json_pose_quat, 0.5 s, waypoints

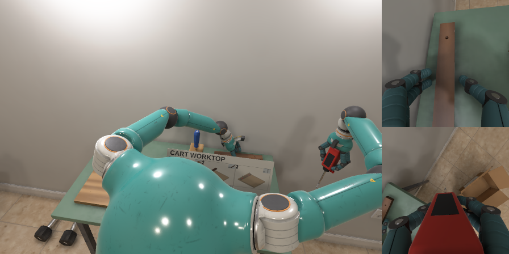R 552 -430 218, 2 -3 -100, -59 -81 2, 35, tips 0 -26 145, 12 26 146, -12 27 146. L 638 -44 24, 32 -42 -85, -93 -32 -19, 51, tips 0 35 145, 12 -34 146, -12 -33 146. Base. Camera -318 -168 886, 74 32 -60, 42 -91 3
{"right": {"position": [0.552, -0.430, 0.218], "rotation": [0.013, 0.951, -0.308, 0.012], "gripper": 0.035, "thumb": [0.000, -0.026, 0.145], "index": [0.012, 0.026, 0.146], "middle": [-0.012, 0.027, 0.146]}, "left": {"position": [0.638, -0.044, 0.024], "rotation": [0.077, 0.767, -0.579, 0.264], "gripper": 0.051, "thumb": [0.000, 0.035, 0.145], "index": [0.012, -0.034, 0.146], "middle": [-0.012, -0.033, 0.146]}, "base": [0.000, 0.000, 0.000]}

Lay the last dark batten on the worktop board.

{"right": {"position": [0.552, -0.430, 0.220], "rotation": [0.013, 0.951, -0.308, 0.013], "gripper": 0.020, "thumb": [0.000, 0.008, 0.129], "index": [0.012, -0.002, 0.136], "middle": [-0.012, -0.002, 0.136]}, "left": {"position": [0.638, -0.043, 0.023], "rotation": [0.075, 0.767, -0.580, 0.265], "gripper": 0.039, "thumb": [0.000, 0.028, 0.146], "index": [0.012, -0.027, 0.146], "middle": [-0.012, -0.027, 0.146]}}
